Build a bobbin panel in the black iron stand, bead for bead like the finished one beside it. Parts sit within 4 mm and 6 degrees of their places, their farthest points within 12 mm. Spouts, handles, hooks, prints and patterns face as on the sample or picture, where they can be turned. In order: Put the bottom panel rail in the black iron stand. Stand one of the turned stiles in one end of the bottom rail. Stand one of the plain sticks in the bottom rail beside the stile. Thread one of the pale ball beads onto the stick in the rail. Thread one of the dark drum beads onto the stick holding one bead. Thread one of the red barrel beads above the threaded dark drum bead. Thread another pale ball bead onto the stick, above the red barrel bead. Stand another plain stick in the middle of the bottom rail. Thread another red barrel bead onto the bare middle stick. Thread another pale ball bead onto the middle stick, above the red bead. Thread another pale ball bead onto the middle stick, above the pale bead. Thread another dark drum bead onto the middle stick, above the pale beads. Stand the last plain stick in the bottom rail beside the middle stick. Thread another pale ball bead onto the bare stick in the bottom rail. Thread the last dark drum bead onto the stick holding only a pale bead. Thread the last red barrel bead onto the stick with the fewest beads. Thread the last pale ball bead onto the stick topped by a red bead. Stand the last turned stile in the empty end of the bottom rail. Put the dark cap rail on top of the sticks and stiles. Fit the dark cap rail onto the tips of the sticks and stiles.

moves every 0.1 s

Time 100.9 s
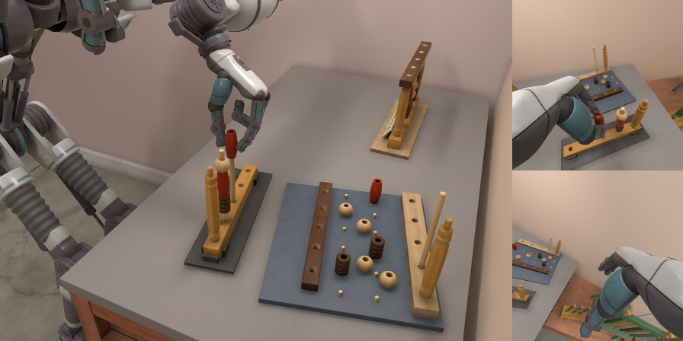C535 R451530357500600500589500454119t521486652i530630654m506630655e348554342 L488610435482592466404490526009t521464653i524424654m509445579e515562568

L500542500e501523501
L500543500e500524499
L500542500e500523500
L500537500
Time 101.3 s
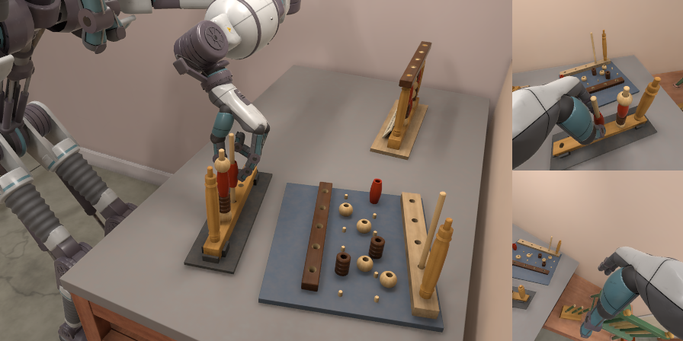C535 R451530357500600500589500454119t521486652i530630654m506630655e349554342 L488630435482592466404490526009t521464653i524424654m509445579e515571567

L500531501
L500521500t502491498
L500513500t502493499i501505499
L500507500t500498500i500502500
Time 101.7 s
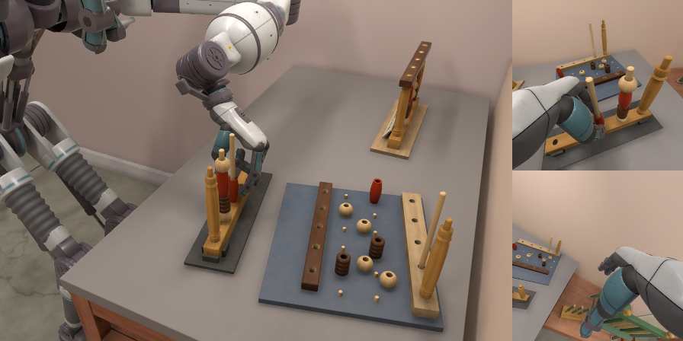C535 R451529357500600500589500454119t521486652i530630654m506630655e349554342 L488638435482592466404490526009t522464653i524424655m509445579e515578568

L500503500t499500500i500500499
Lt500501500i500500499
Lt500501500i500499500
Lt500501499
